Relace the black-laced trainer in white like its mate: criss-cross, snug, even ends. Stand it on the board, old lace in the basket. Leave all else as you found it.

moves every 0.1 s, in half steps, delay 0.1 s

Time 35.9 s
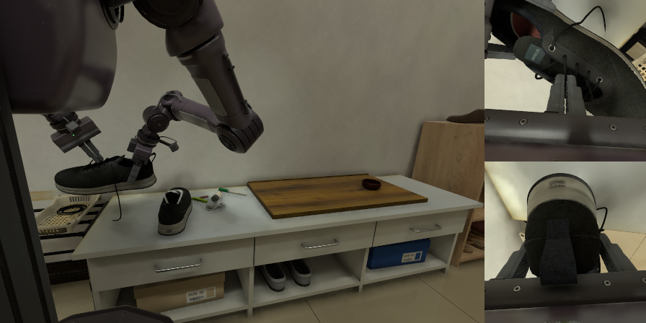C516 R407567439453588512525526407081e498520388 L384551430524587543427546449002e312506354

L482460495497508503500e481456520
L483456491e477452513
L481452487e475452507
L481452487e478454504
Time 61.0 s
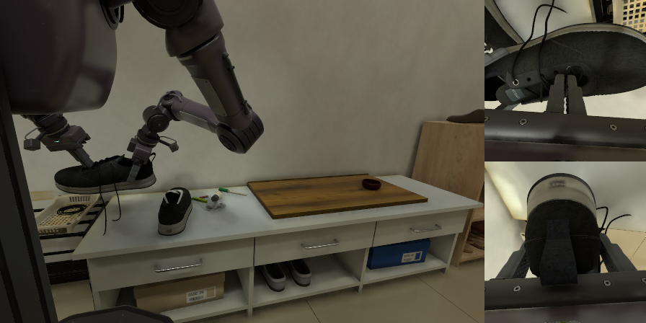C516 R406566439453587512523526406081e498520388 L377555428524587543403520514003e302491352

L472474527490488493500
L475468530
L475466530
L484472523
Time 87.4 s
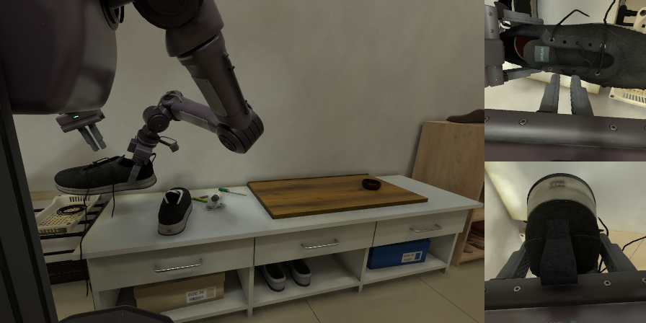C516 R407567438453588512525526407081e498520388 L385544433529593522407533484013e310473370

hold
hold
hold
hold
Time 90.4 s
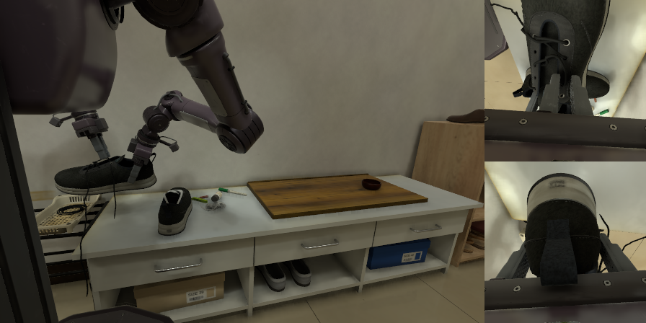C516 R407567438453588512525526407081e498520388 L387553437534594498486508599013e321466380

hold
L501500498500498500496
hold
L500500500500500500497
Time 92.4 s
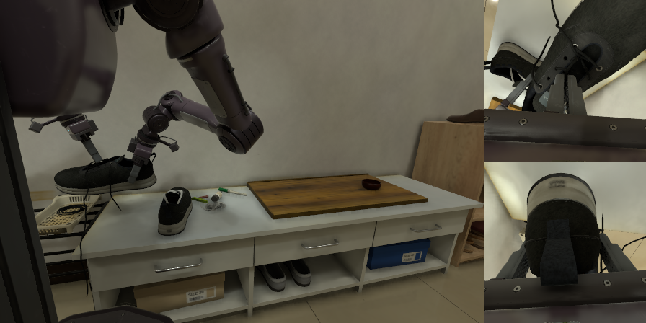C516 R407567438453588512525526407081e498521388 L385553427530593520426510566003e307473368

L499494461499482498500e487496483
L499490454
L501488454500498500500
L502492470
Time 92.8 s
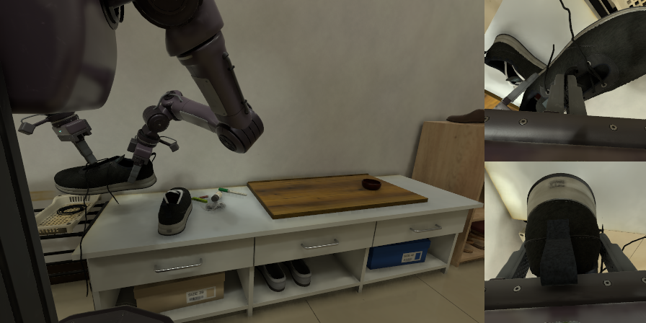C516 R407567438453588512525526407081e498520388 L385551419529593524418511556003e304472363

hold
hold
hold
hold
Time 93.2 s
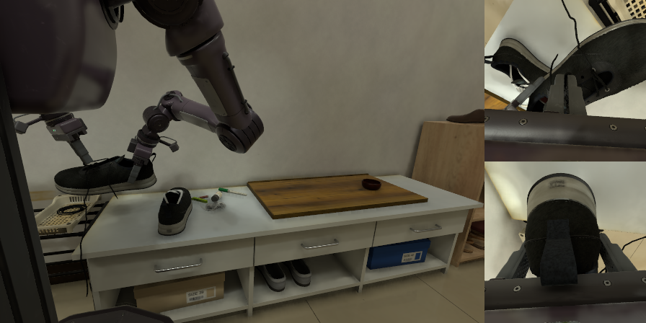C516 R407567438453588512525526407081e498520388 L385551417529593524418511556003e303472363

hold
L499498498500500500513
hold
hold
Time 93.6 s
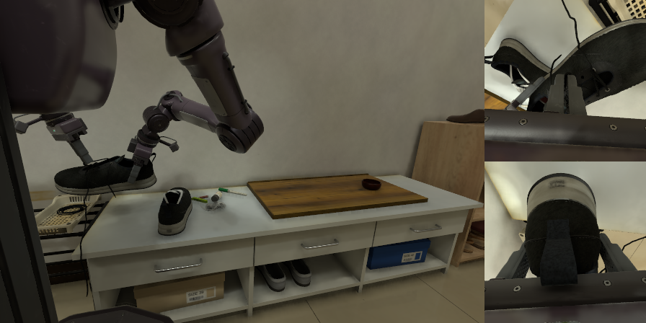C516 R407567438453588512525526407081e498520388 L385551417529593524418511556003e303472363

hold
hold
hold
L501496498500498500500
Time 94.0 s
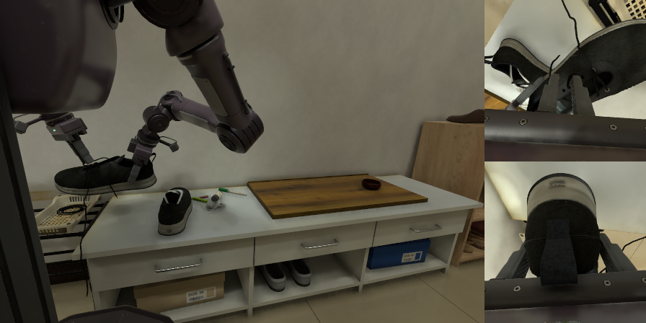C516 R407567438453588512525526407081e498520388 L385551417529593524418511556016e303472363

L502480499498492499500
L502464506494484495497
L501472518490472493500
L500486529487462491500
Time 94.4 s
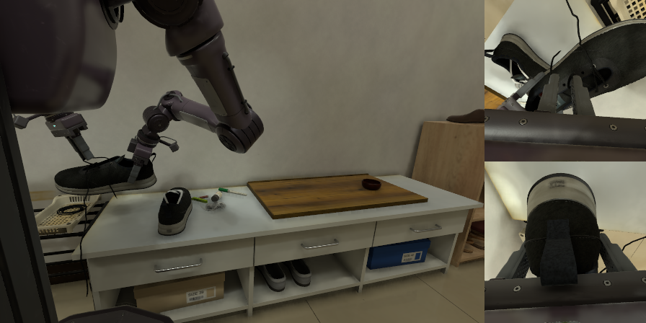C516 R407567438453588512525526407081e498520388 L385546418529593523413515548016e304470364

L499494534486458489496
L500496535486458489497
L499496534486458489500
L499494534486458489500e513500515
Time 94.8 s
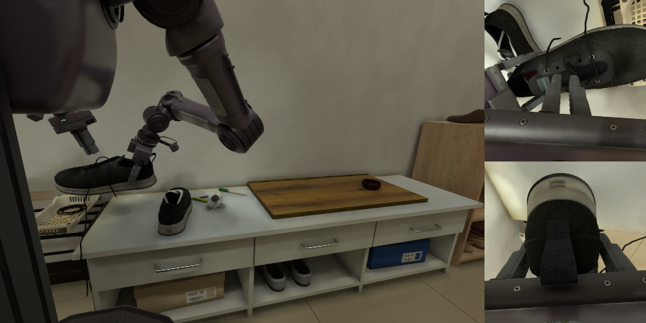C516 R407567438453588512525526407081e498520388 L385545426529593522405525516010e307472367

L498494536486458489500
L499494534489462491500
L499496519492476494500
L499496504498492499503
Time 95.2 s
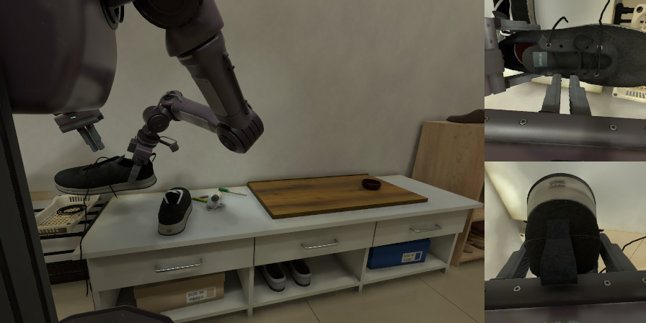C516 R407567438453588512525526407081e498520388 L385544433529593522407533485010e310472370

hold
hold
L499500498
L501500498500500500497
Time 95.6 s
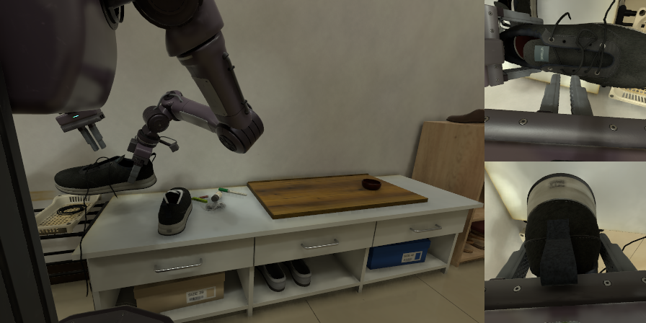C516 R407567438453588512525526407081e498520388 L385544434529593522407533484013e310472370

hold
hold
L499498498
hold
hold
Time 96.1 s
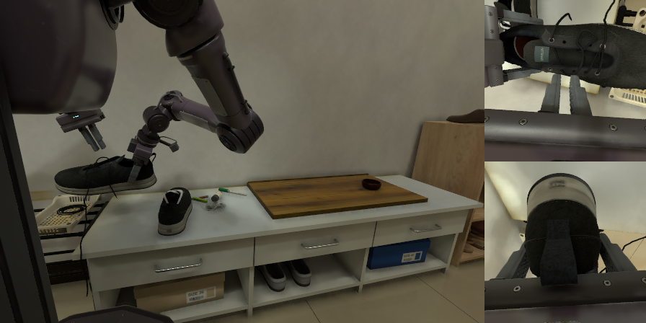C516 R407567438453588512525526407081e498520388 L385544433529593521407533484010e310472370

hold
L500502500505522503500
L501504502509546504500
L503504503511554503500
L503504503511554503500
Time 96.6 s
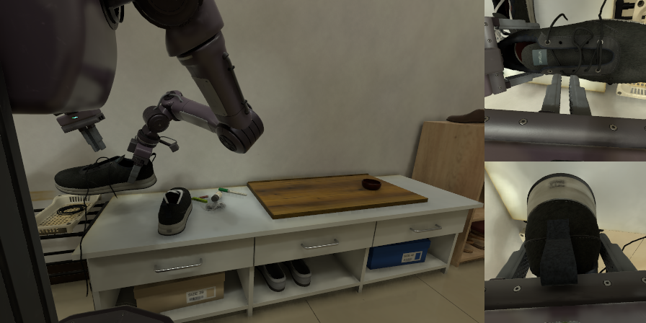C516 R407567438453588512525526407081e498520388 L385545434532593519405531506010e310472371

L501504502510552505500e510486512
L500506500510552505504
L501506502509554504500
L501506502509554504500
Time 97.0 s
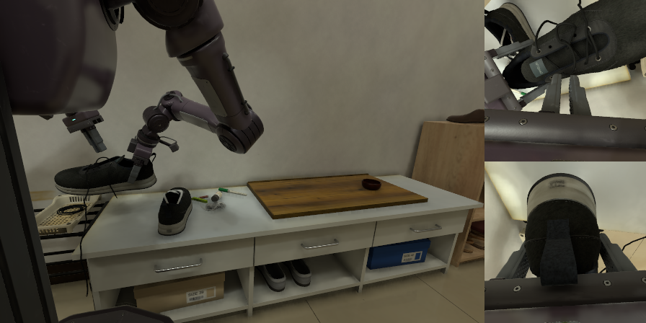C516 R407567438453588512525526407081e498520388 L385546435535593512415526546010e312469373

L501504502512554505500
L501504502512554505500
L498506501509552504500e521482521
L500506500509552504500
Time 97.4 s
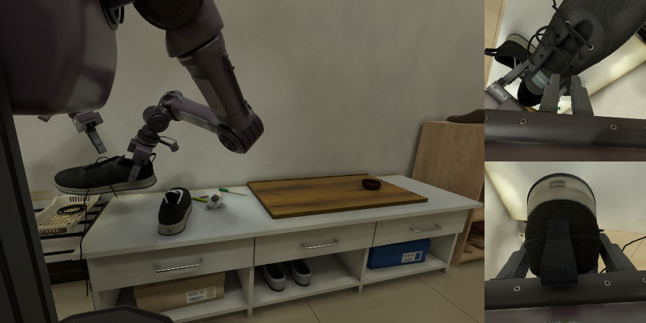C516 R407567438453588512525526407081e498520388 L385548435536593504440519578014e316466376

L499504502512552505500
L500506500510550505500
L502512499505530503500
L506516498502510499500
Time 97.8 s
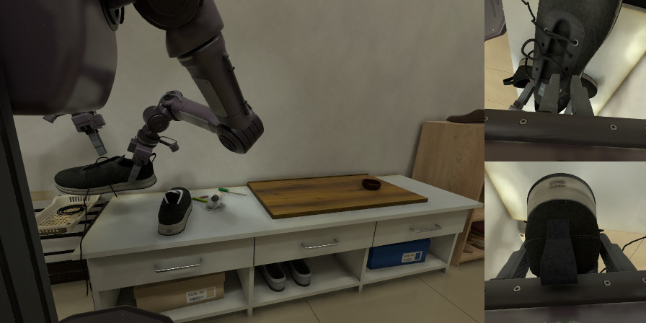C516 R407567438453588512525526407081e498520388 L385549436533594498473512596014e320464380

L506518498
L506518498500500500497
hold
L501502498
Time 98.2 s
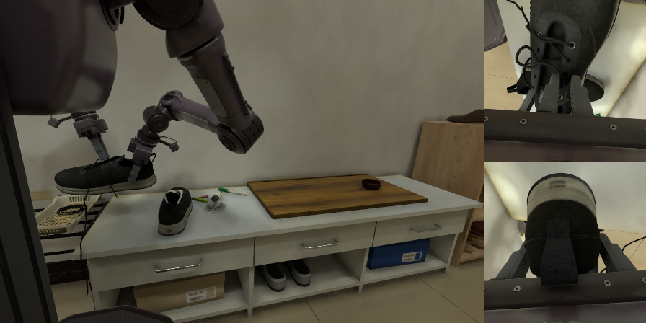C516 R407567438454588512525526407081e498520388 L387553436534594497475512596014e321466380

L499500498502500499497
hold
L500500500501500502497
hold
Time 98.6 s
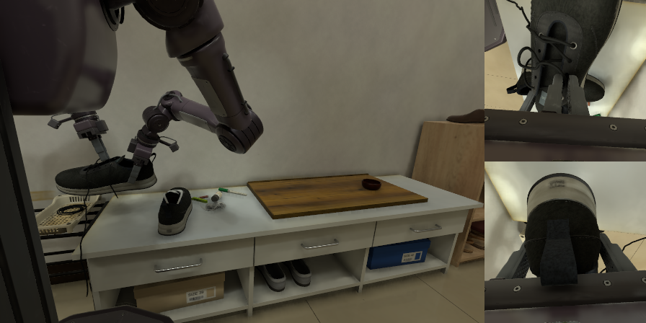C516 R407567439454588512524526407081e498520388 L387554436534594498475511596003e321466380

L500500500500498500500
hold
hold
hold
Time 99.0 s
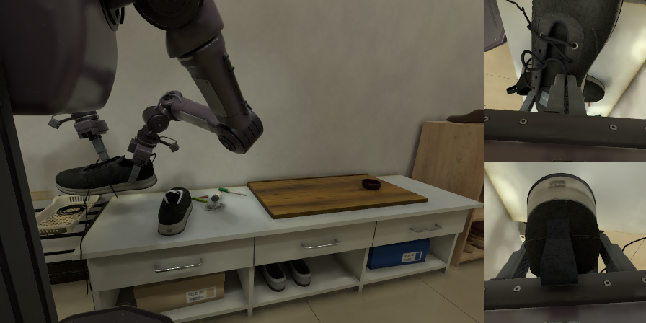C516 R407567439454588512524526407081e498520388 L387554436533594497475512596003e321466380

hold
L498492492502496499500
L498486486502490499500
L497490482502474499500
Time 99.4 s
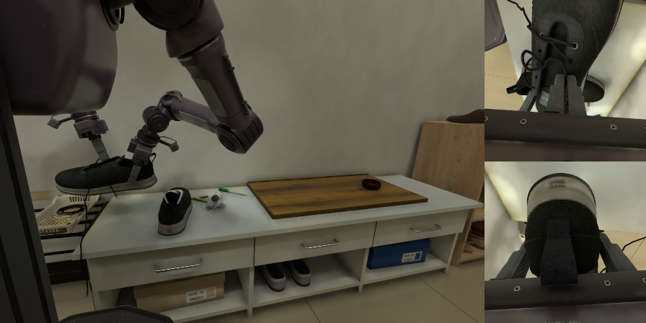C516 R407567438453587512525526407081e498520388 L386553435534594498473511596003e319466379

L498498478499458498500e467510474
L498500478499450498500
L498500478499450498500
L498502480501450498500
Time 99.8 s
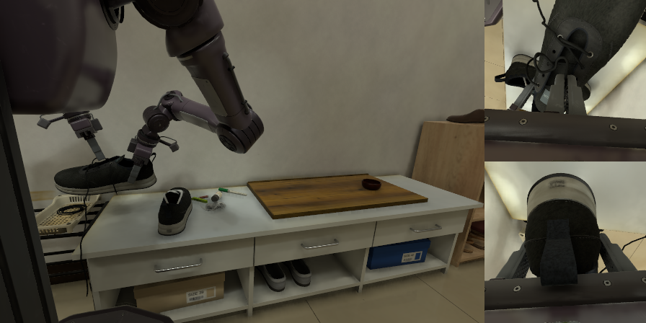C516 R407567438453587512525526407081e498520388 L386552431533594510444512582003e311469372

L496500480501450498500
L494496479499454496500
L494490479499462498500
L491476478500478500500
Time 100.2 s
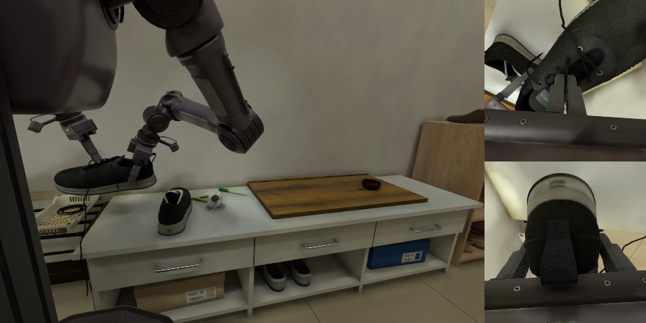C516 R407567438453588512525526407081e498520388 L385552427530593521419513557003e307472367

L486464475
L486456475e482474482
L486454475
L485454477500500500500
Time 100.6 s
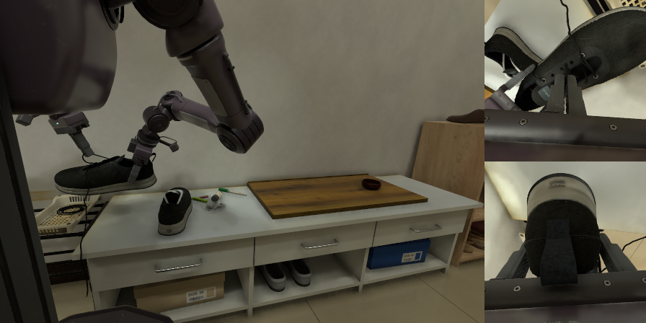C516 R407567438453587512525526407081e498521388 L382544422528593523415513552003e303467363

L485454477
L485454477
L491462476
L510500476
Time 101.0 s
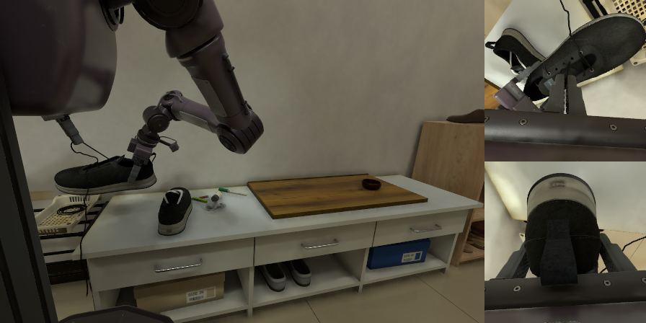C516 R407567438453587512525526407081e498521388 L379534417528593524415513552003e299463358

L531544476
L541566476
L541566476e517532522
L541564476e519528523
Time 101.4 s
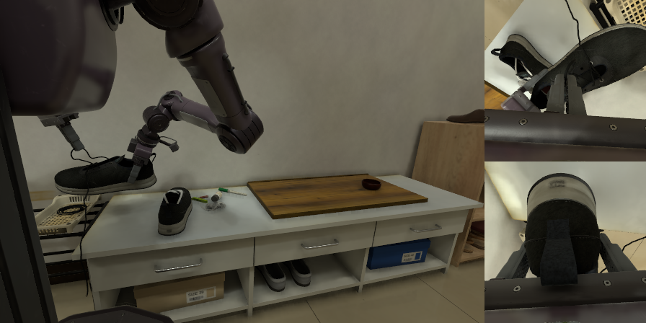C516 R407567439453588512525526407081e498520388 L385544412528593523415513552003e302469362

L539560476
L523536485
L507510494
hold
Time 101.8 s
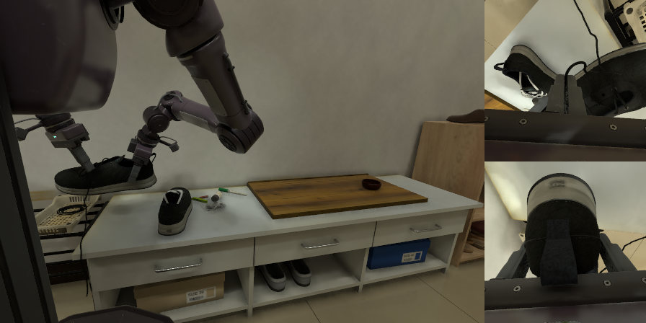C516 R407567438453588512525526407081e498520388 L391554408528593523415513552003e305474364

hold
hold
hold
L499498498500500500513
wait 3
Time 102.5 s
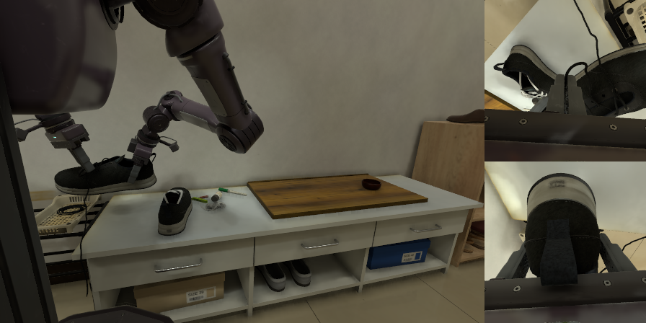C516 R407567438453588512525526407081e498520388 L391554408528593523415513552011e305474364

hold
hold
L499488504499494498500
L498466515494484495500
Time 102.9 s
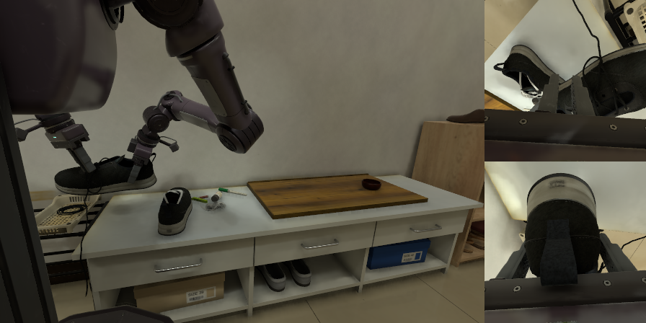C516 R407567438453588512525526407081e498520388 L391554408528593523415513551016e305474364

L493460531490472493497
L487472550486458489500
L483482563484452488500
L482484566484452488497
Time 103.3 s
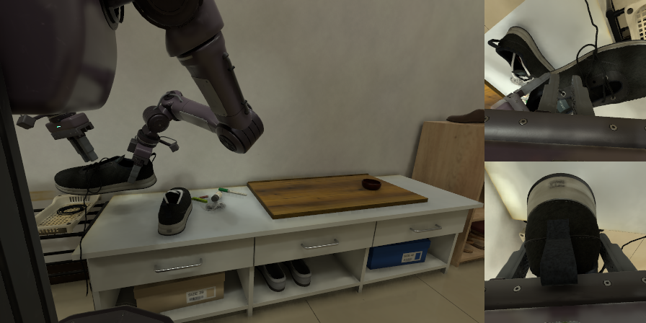C516 R407567438453588512525526407081e498520388 L389547417529593522406523527013e306472366

L484484565484450488500
L484484565484450488500e519494522
L487488550489462491500
L494494523
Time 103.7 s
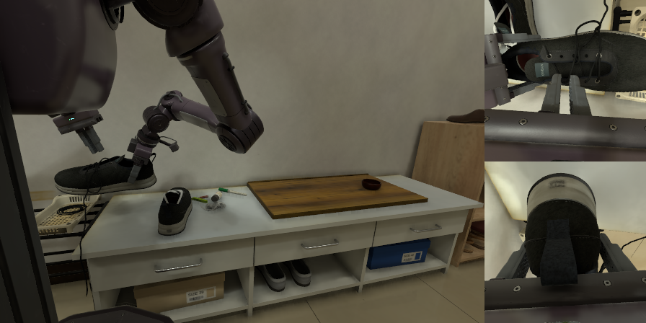C516 R407567438453588512525526407081e498520388 L385544432529593521406532488010e309471370

L499498502
L499498498500500500503
hold
hold
hold
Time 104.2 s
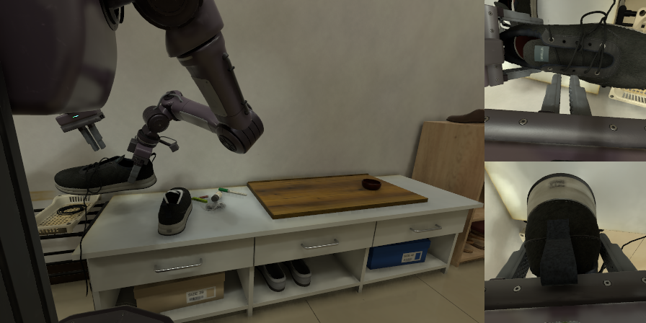C516 R407567438453588512525526407081e498520388 L385544434529593521407533484010e310471370

L501498498501500502497
hold
hold
hold
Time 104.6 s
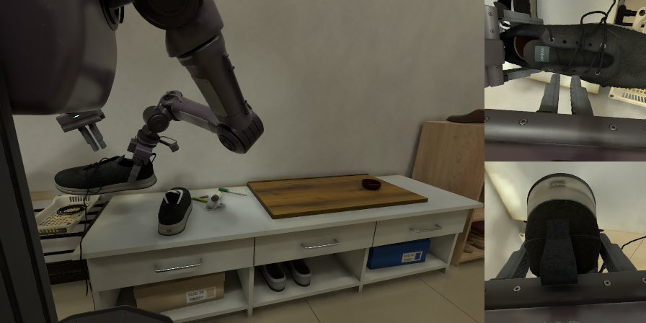C516 R407567438453588512525526407081e498520388 L385544433528593521407532484010e310471371

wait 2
L498498499
hold
L499498498502500499503
hold
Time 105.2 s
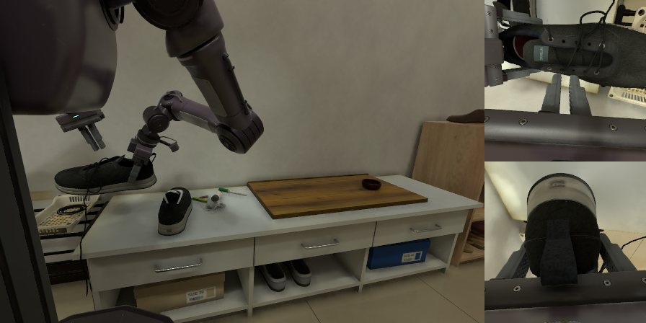C516 R407567438453588512525526407081e498520388 L385544434528593522407532484010e310471370

hold
L501498498500500500497
L499500498500500500497
hold
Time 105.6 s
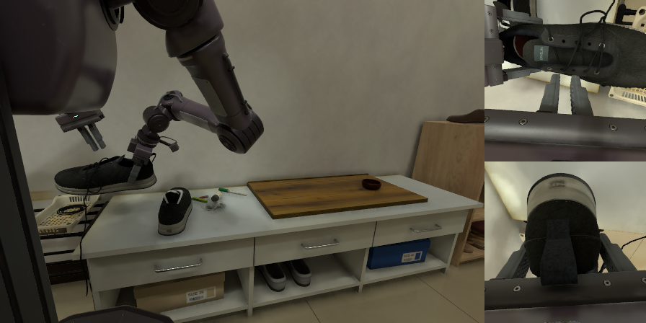C516 R407567438453588512525526407081e498520388 L385544433529593522407532484013e310471370

L499498498
hold
hold
L502506501498522501500
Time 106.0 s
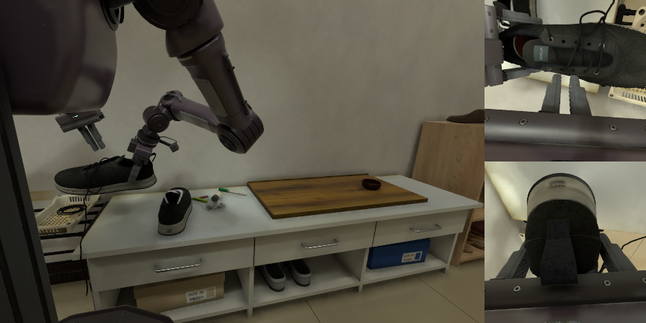C516 R407567438453588512525526407081e498520388 L385544433529593522407532484010e309471370

L505512503496544501500
L506516505494550500500
L505516503494550502500
L502514501496548501500
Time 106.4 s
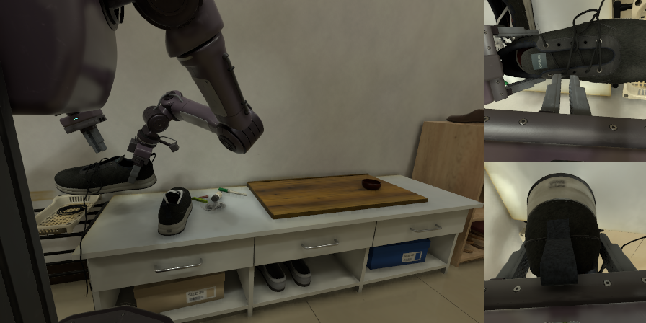C516 R407567438453588512525526407081e498520388 L386547434533594509406532512010e315471375

L502514501496544501500
L504516501498526501500
L506516498500508500500e514498511
L505516496
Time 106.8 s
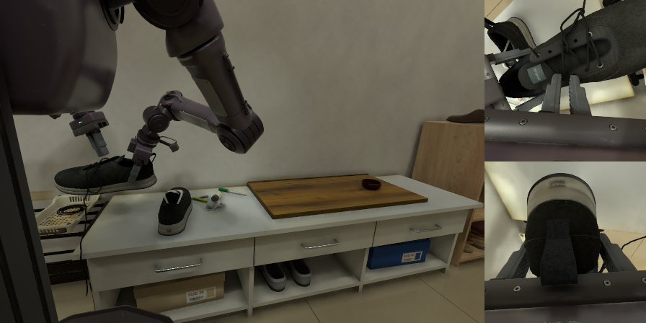C516 R407567439453587512525526407081e498520388 L387551435534594498412532535010e319470379

L506516498500500500497
L504510499
hold
L499500498501500502497
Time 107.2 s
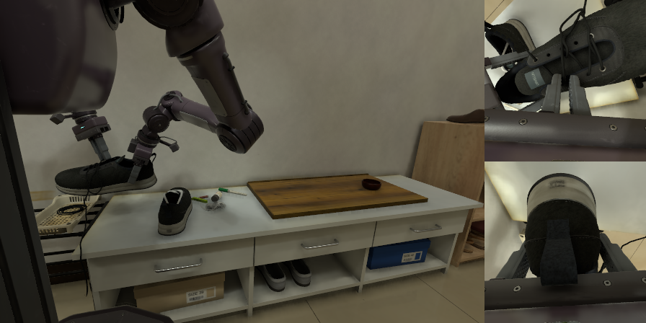C516 R407567439454588512525526407081e498520388 L388553435534594498412533535005e320471379

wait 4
L499500498500500500508
hold
hold
L495490497
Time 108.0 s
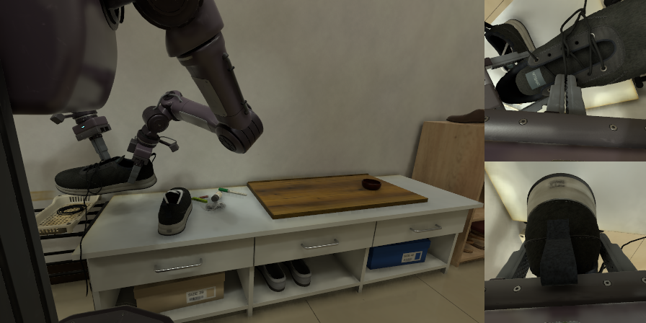C516 R407567439454588512525526407081e498520388 L388553435534594498412532535002e320470379

L491478498502498499500
L489468497504492501508
L489460497508488500500
L486458496510484499500
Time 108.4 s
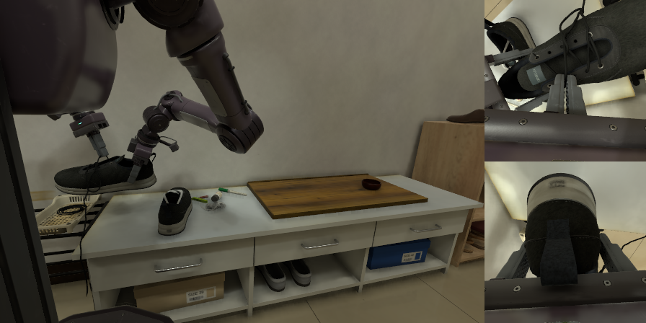C516 R407567438453587512525526407081e498520388 L386548435533594501411531532003e316468376

L486458496510482499500
L488458495511482501500
L488456495511482501500
L486456496510482499500
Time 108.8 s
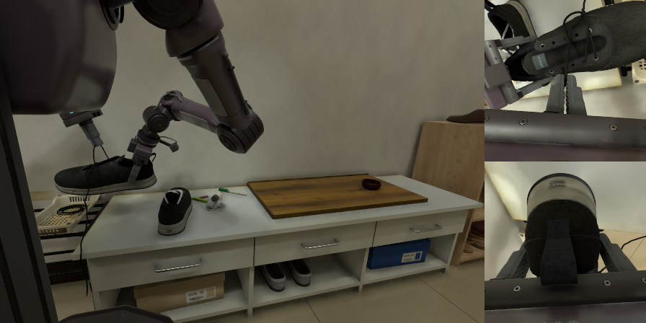C516 R407567438453587512525526407081e498520388 L383539434532594513407529523003e309466371

L486458496510482499500
L486458496511482501500
L486458496511482501500
L486456496513482500500e481482478
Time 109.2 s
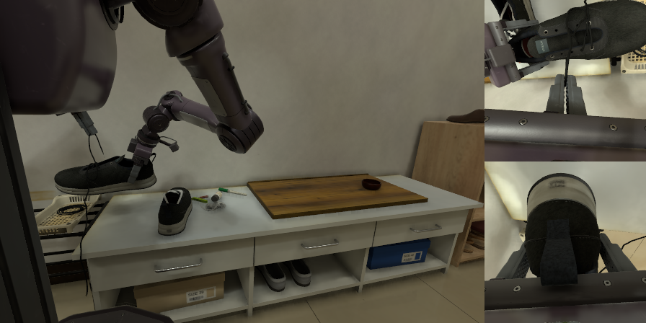C516 R407567438453588512525526407081e498520388 L380530434530592525405527512003e305464366

L486456494513482500500
L486458494510482499500
L488462495510482499500
L493474498
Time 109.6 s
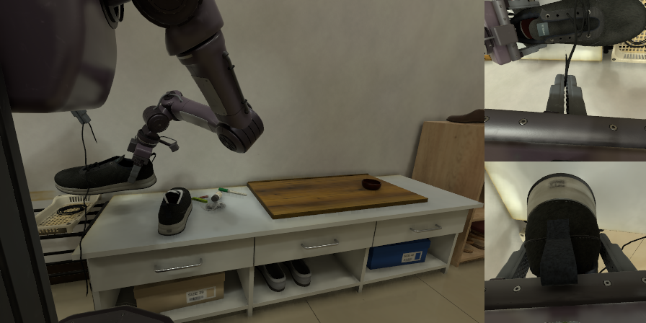C516 R407567438453588512525526407081e498520388 L376520433525589537404527500003e301461361

hold
hold
hold
hold
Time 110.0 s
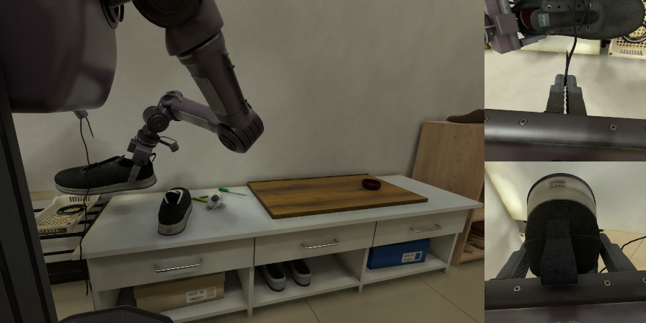C516 R407567438453588512525526407081e498520388 L376518433524589540404527498003e301460361

hold
L501498498500498500500
hold
L501498498
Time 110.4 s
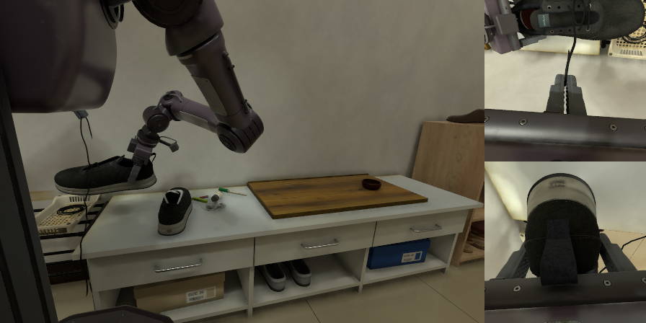C516 R407567438453588512525526407081e498520388 L376518433524589540404527497003e301460361

hold
hold
hold
hold
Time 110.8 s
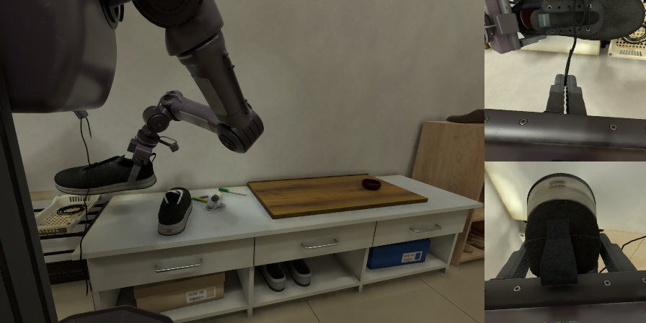C516 R407567438453588512525526407081e498520388 L376518433524589540404527497003e301460361

hold
L521520473
L543540448501502502500
L551546439
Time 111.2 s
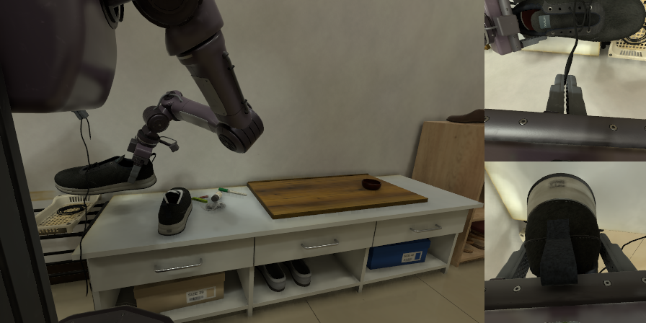C516 R407567438453588512525526407081e498520388 L379522429524589539404527497003e302462362

L551548439e509518516
L549548440
L549548440500502500500
L546550443
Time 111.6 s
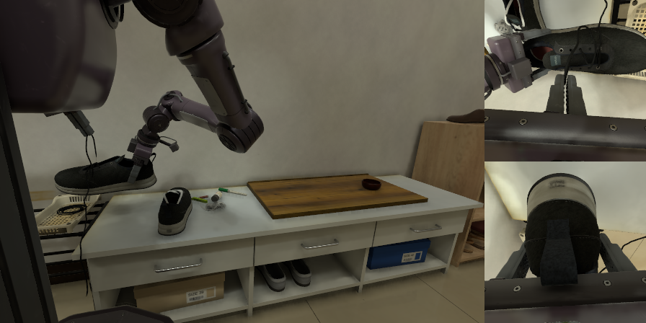C516 R407567438453588512525526407081e498520388 L390532416524589540404526498003e305467366

L546554445
L545558447
L544560450e530540525
L542562452e531542522
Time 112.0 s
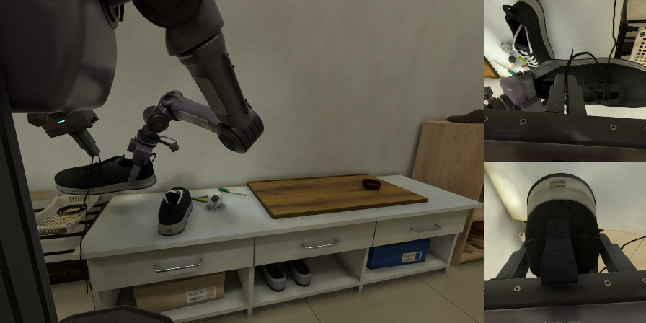C516 R407567438453588512525526407081e498520388 L400545404524589540404526499003e311476371

L540564453e532546518
L541566455
L541566455e529578493
L540564453e523600470
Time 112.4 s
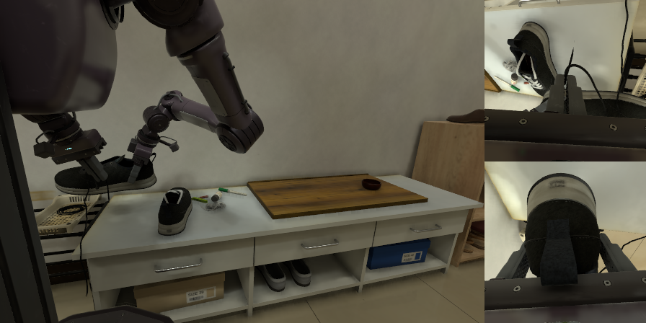C516 R407567438453588512525526407081e498520388 L410560394524589540404526499003e319489373

L535560456e516596456
L521536473e507556467
hold
L500498500
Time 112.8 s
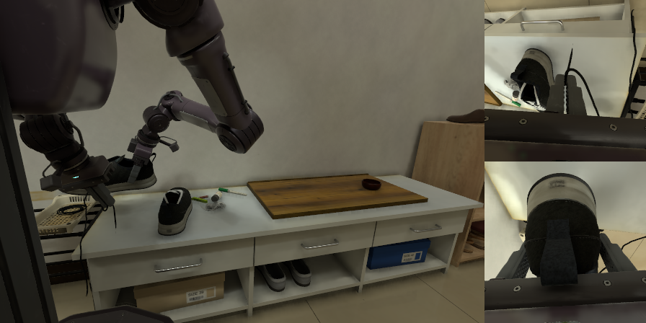C516 R407567438453587512525526407081e498520388 L416570387524589540403526499003e322502367

hold
hold
hold
hold
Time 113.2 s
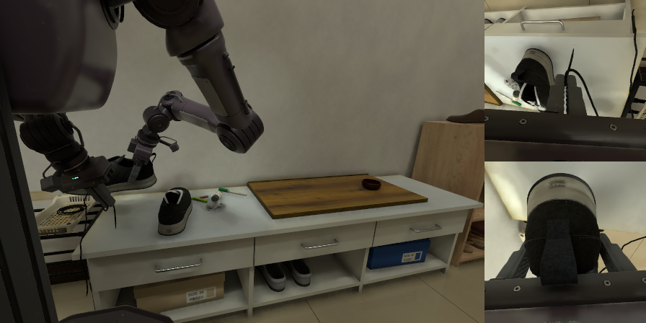C516 R407567438453588512525526407081e498520388 L416570387524589539404526499003e322502367

hold
L499500498502500499513
hold
L499498498500500500500
